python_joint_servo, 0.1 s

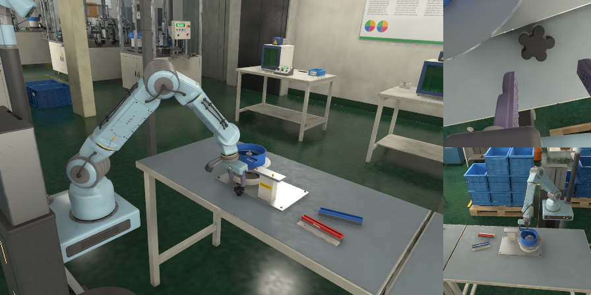R joints 52 35 26 108 -28 34 -18, 510 -268 77, 21 -2 -98, -10 -99 0, 57. Torso joints 460. Base. Camera -348 -995 661, 68 63 -38, 69 -72 4
arm.servo_j([0.905, 0.615, 0.458, 1.887, -0.494, 0.596, -0.316])
arm.gripper.move(0.057)
torso.move(0.460)
base.move(0.000, 0.000, 0.000)

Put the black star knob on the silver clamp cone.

arm.servo_j([0.908, 0.628, 0.449, 1.904, -0.486, 0.548, -0.296])
